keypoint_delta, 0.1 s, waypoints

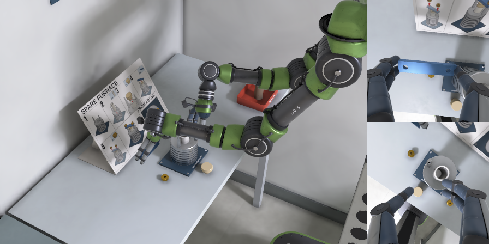R 51 1303 1484, -28 96 -4, -19 -2 98, 56, tips 0 -37 145, 12 36 146, -12 36 146. L -118 1332 1407, -30 95 13, 48 4 88, 106, tips 0 60 146, 12 -63 147, -12 -63 147. Base. Camera 1484, 0 65 76, 100 -1 0

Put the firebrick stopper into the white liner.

R549574456474496518514499511t500500500i500500500m500501500 L498499501497501484511502512t500473501i500522502m500522502 B501500500
